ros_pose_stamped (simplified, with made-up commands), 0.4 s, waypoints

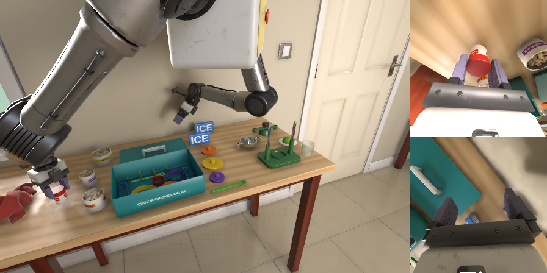R 310 -386 138, 59 0 -81, 5 -100 3, 93. L 564 165 73, 0 0 -100, -19 -98 0, 43. Base. Camera -118 588 568, 26 -85 -46, -96 -27 -5
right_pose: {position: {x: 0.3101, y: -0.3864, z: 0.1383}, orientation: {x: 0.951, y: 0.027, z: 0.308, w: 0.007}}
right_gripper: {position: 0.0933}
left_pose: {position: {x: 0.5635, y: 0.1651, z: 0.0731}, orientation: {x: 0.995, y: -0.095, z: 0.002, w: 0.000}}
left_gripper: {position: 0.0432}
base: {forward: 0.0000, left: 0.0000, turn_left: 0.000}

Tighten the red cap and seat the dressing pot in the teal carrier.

right_pose: {position: {x: 0.3377, y: -0.2557, z: 0.1464}, orientation: {x: 0.885, y: 0.069, z: 0.459, w: -0.026}}
right_gripper: {position: 0.0700}
left_pose: {position: {x: 0.5022, y: 0.0803, z: 0.1427}, orientation: {x: 0.989, y: 0.150, z: 0.005, w: 0.000}}
left_gripper: {position: 0.0362}
